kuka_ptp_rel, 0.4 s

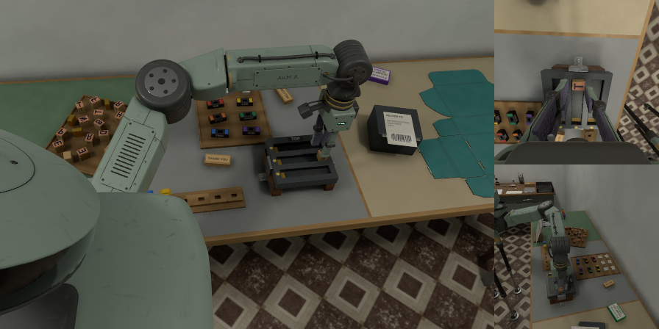R joints 17 110 94 71 -111 -92 -4, 578 -494 111, -1 0 -100, -100 -9 1, 28. Torso joints 607. Base. Camera -33 -188 865, 59 -12 -80, -11 -99 7

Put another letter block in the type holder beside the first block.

PTP_REL {A1 -14.77, A2 0.21, A3 -4.82, A4 12.26, A5 0.27, A6 -0.07, A7 -13.00}
GRIP(30.7)
SET_torso({t1 1.3})
